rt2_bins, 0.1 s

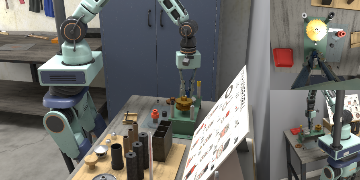R 518 -27 130, 0 0 -100, -99 -16 0, 13. Base. Camera 490 -1288 672, -15 91 -38, 99 14 -5

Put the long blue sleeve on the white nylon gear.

0 128 128 138 128 128 128 255 128 128 128
